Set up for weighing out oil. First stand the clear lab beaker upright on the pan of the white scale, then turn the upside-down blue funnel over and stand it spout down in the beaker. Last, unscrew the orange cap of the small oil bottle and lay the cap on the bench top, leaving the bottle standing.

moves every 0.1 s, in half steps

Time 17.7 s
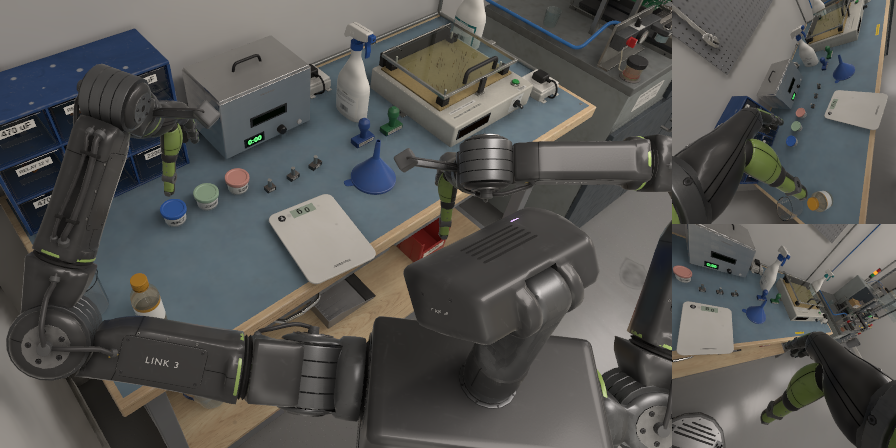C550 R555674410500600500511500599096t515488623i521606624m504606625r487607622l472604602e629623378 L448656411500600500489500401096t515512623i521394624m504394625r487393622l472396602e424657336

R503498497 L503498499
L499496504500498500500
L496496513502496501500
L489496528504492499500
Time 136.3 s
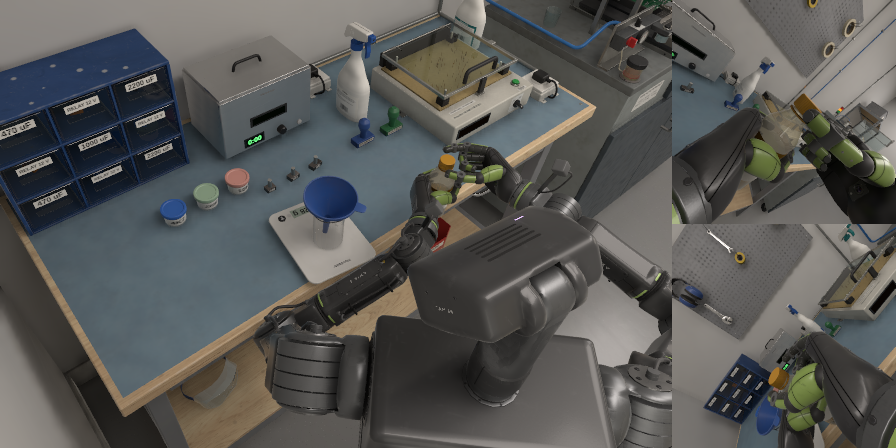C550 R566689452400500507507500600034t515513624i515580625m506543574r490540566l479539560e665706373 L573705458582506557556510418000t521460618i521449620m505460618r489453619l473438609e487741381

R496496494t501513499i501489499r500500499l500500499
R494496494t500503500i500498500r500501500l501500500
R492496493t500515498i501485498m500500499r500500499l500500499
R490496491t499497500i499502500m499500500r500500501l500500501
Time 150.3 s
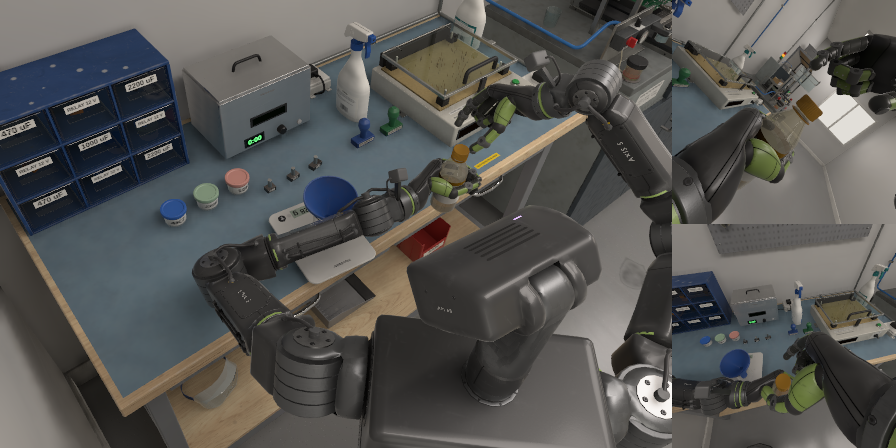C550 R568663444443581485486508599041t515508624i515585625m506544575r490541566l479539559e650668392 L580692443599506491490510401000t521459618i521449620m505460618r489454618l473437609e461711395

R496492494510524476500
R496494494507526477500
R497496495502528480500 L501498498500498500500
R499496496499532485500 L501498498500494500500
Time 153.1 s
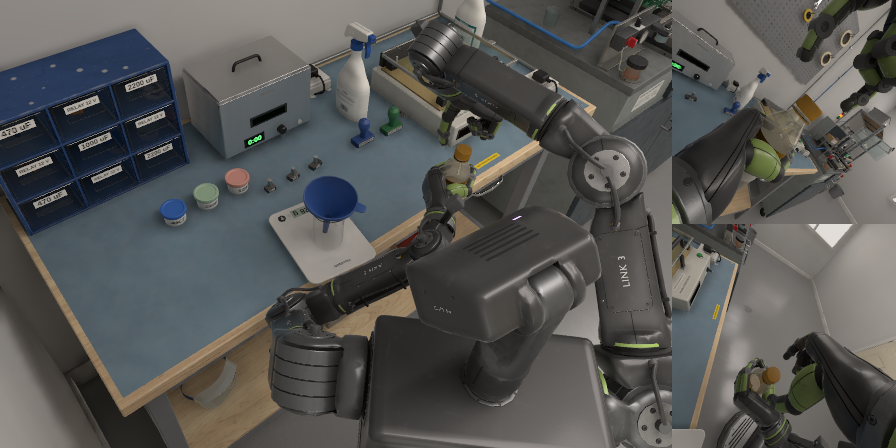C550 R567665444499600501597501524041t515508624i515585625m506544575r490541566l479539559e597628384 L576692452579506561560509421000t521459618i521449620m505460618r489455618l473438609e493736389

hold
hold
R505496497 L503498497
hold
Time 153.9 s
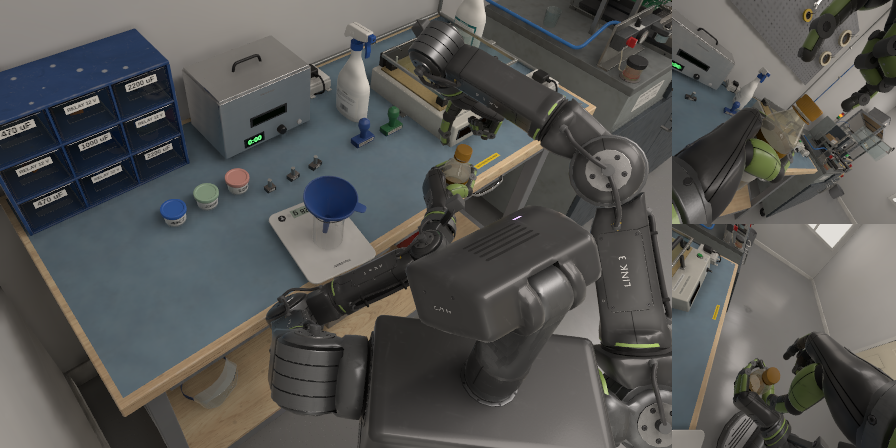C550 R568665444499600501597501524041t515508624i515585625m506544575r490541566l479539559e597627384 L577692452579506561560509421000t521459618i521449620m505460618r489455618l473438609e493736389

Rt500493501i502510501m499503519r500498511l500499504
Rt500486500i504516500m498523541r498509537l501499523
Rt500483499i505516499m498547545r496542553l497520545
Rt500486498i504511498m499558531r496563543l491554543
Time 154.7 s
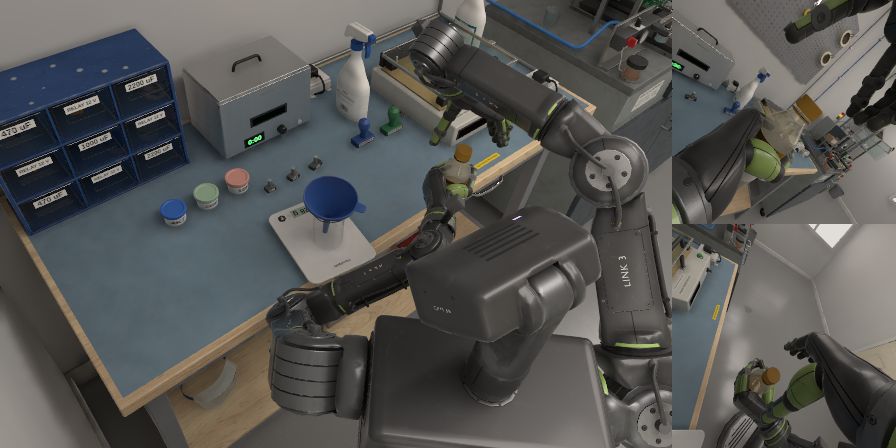C550 R568665444499600501597501524096t515487623i521604625m504604626r487603622l472598606e597627384 L577692452579506561560509421000t521459618i521449620m505460618r489455618l473438609e493736389

R501500496t500512502i500489501m500489500r500490499l501488503
Rt500515501i500490500m500488500l501490504
R503502497t500513500m500488500r500488500l500491502
R504504499497500501500t500510500i501493499m500488500r500487500l500494500
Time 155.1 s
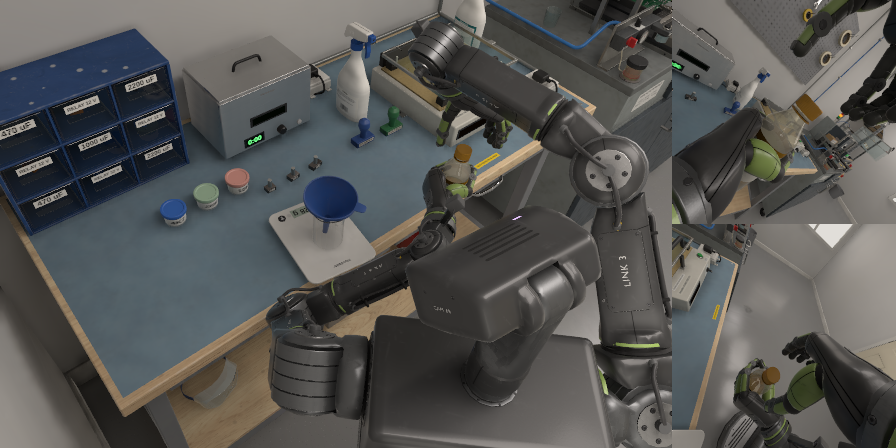C550 R568665444499600501597501524075t515502625i521592626m504591625r487592621l473588609e597627384 L577692452579506561560509421000t521459617i520449620m505460618r489455618l472439609e493736389

R504506499t500512500i500489500m500488500r500487500
R503508499497500501500t500506500i500488500m500495500r500495500l500497500
R503508499t500504500i500496500m500496500r500497500
R503506499497500501500t500503500i500495500m500495500r500495500l500496500
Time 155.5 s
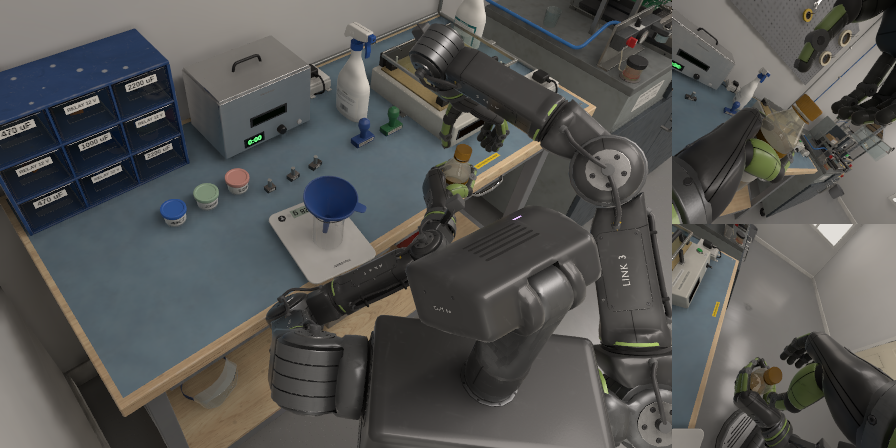C550 R568667444498600499597502524055t515511624i521581626m504581625r487582621l473582609e598628385 L577692452579506561560509421000t521459617i520449620m505460618r489455618l472439609e493736389

R505508497t500504500i500495500r500495500
R503510497t500504500i500495500r500496500
R503510497498500499500t500504500i500497500 Lt503466481l501502500
R501510496i500498500m500499500
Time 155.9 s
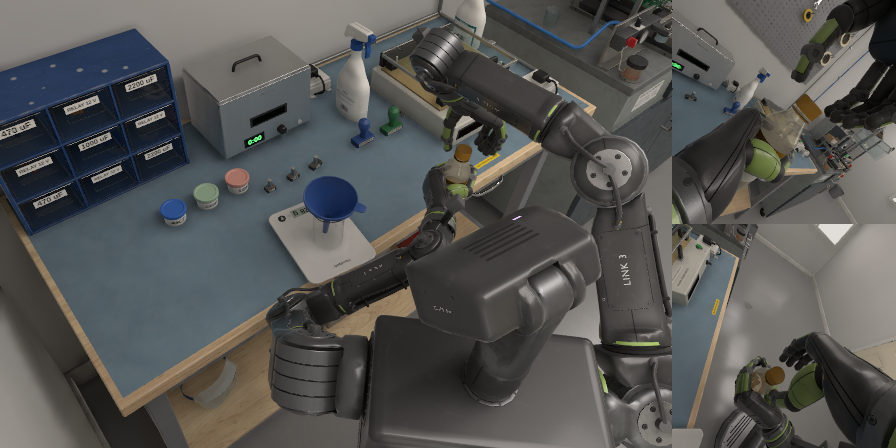C550 R568669445498600497597502524046t515515625i521576626m504576625r487577621l473578609e598629385 L577692452579506561560509421000t521459618i520449620m505460618r489455618l473439609e493736389

R501512496t500507499i500496499m500498499
R501512496t500502500i501500500m499500500e509512511
R501510496i500501500e509514511
R501508496t500498500m500501500
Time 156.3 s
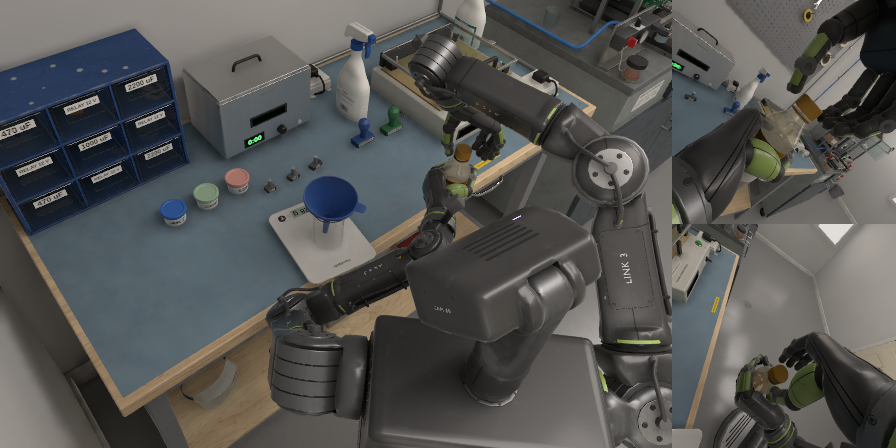C550 R568672444498600497597503524041t515519624i521575625m504575625r487576621l473578609e600631387 L577692452579506561560509421000t521460618i520449620m505460618r489455618l473439609e493736389

R501506496t500499500
L501496496
R501500498
Rt500505500i500495500m500496500r500495500l500495500
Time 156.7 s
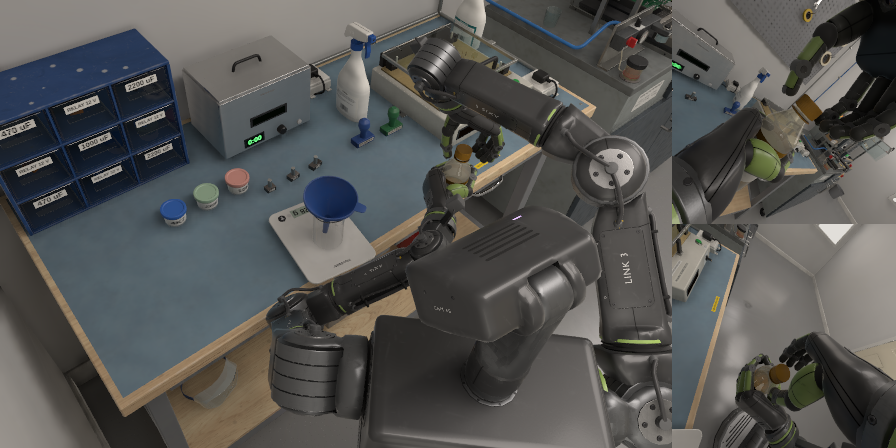C550 R568673444498600497597502524043t515518624i521576625m504576625r487576621l473578609e600631387 L577692451579506561560509421000t521460618i520449620m505460618r489455618l473439609e493736389

Rl500494500
Ri500495500m500496500r500495500
Rt500504500i500495500m500496500r500495500l500495500
Rt500504500i500495500m500496500r500495500l500495500
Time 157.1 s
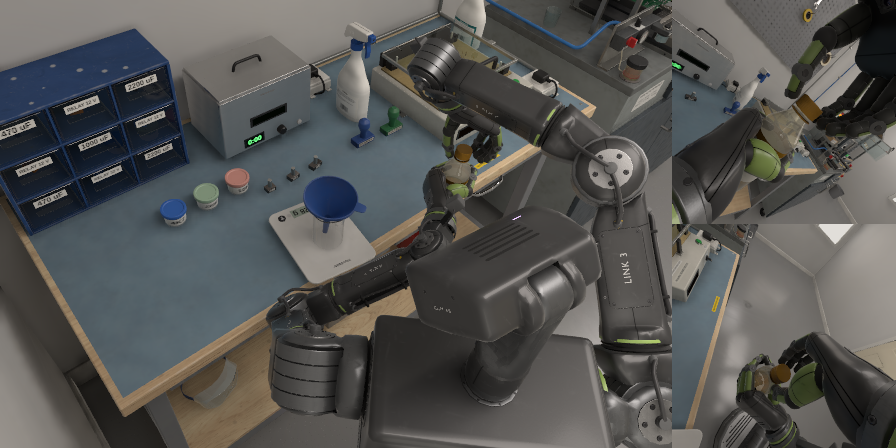C550 R568673445498600497597502524032t515523624i521570625m504571625r487571621l473572609e600632387 L577692451579506561560509421000t521460618i520449620m505460618r489455618l473439609e493736389

Ri500495500m500496500r500495500l500495500
Rt500504500i500500499m500496500r500495500l500495500
Rt500504500i500501499m500496500r500495500l500495500
Rt500504500i500501500m500496500r500495500l500495500
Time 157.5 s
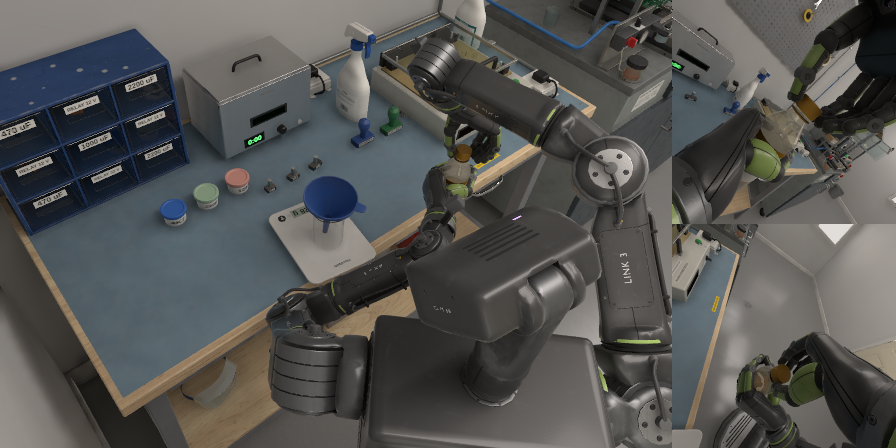C550 R568673445498600497597502524026t515527624i521569625m504566625r487564621l472566609e600632387 L577692451579506561560509421000t521460618i520449620m505460618r489455618l473439609e493736389

Rt500501500m500501500r500499500l500499500
Rt500504499i500497500m500499500
Rt501509498i500495499m500498499r500501500
Rm500497499 Lt503466480l502503499
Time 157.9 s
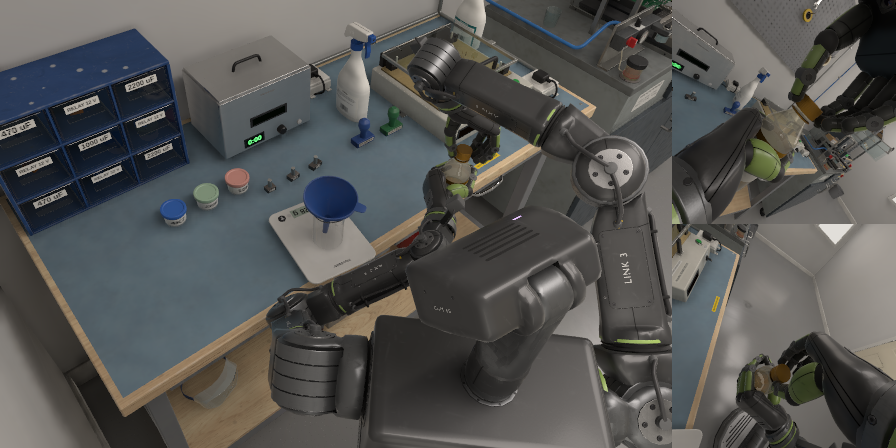C550 R568673445498600497597502524024t515529624i521568625m504567625r487563621l472564609e600631387 L577692451579506561560509421000t521460618i520449620m505460618r489455618l473439609e493736389

Rt500506498
Rt500507498i500495499m500496499r500498500l500499500
Ll501500500
hold
R501498496499498502500t500508498 Lt503468482i499521489m500499500
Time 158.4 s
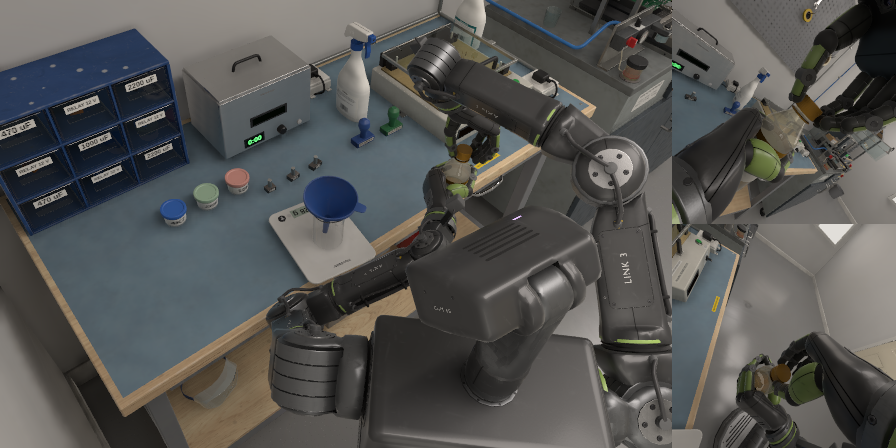C550 R568673445498600497597502524023t515529624i521568625m504566625r487561621l472564609e600632387 L577692451579506561560509421000t521459618i520449620m505460618r489455618l473440609e493736389

R501498496501480503500t500509498i499494499m500496499e526502504 L501498496500506500500t502473488i500518492m500497502
R502498494501456503500e554504509 L504498495500512500500t501480492i500514494m500496502r500499501l500499500
R504498495501432503500e575506508 L505498491500518500500t500486496i499511496m500495503r500498501
R504496495503416503500 L505498491498522499500t499493499i501508498m499494503r499497501
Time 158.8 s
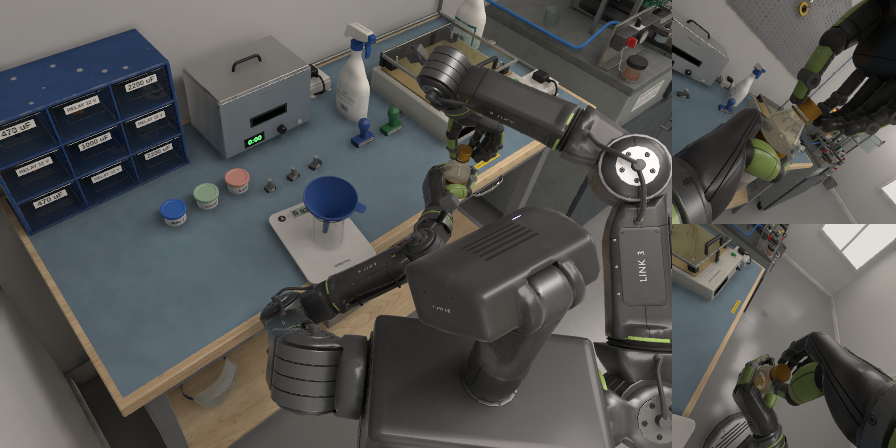C550 R568674444498600496585504552023t516529624i521568626m503566625r487561621l472564609e610632388 L577692450584506554554509416000t520461619i518448621m505456619r489454619l473438609e489735389

R502496494503408503500t499510497i500493498m501496498 L505498491498524499500t499496501i503506499m499494504r499495502l500499500e460482508
R502494494503406503500 L505496491498524499500t500496501i502506499r499497502e457478509
R501496496503408505500t499509498i500494499 L505498491498526499500t500496500i500506498m500497501r500498502l499499500e460478508
R501496496501408504500 L505498491500526500500i499506498l499499500e460480506
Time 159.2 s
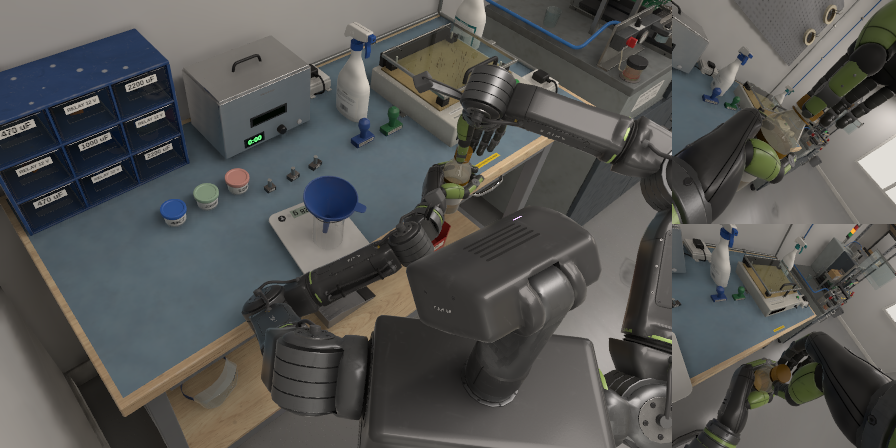C550 R569673444498600497533504594023t515529624i521567625m504566625r487561621l472564609e630634387 L579692448592505538537508408004t519467622i521445623m504450623r488450621l472437609e481731390

R503496497501408503500i500495499m500496499 L503498490500524500500t501494499m500499500r500499500e462478507
R503494497503406503500 L503498490500524500500e462474507
R503494497503406503500 L501500490498524499500t500495500i500506499r500499500e462472507
R503496497501408503500t500511497i500494499 L501500490498524499500t500495500i500504499l501501500e464470507
